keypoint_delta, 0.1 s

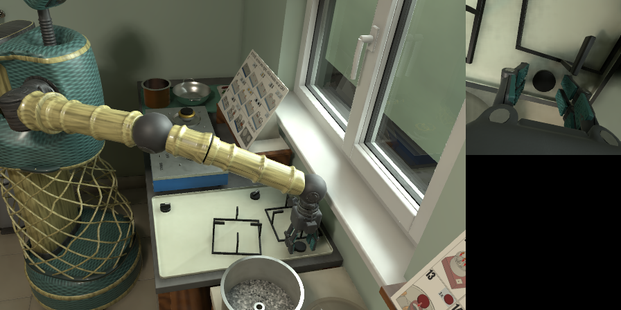R 272 975 920, 1 100 0, 97 -1 22, 62. Base. Camera 1006, 3 57 82, 100 -5 0

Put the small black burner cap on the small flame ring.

R500500500529501507471501494 B500500500
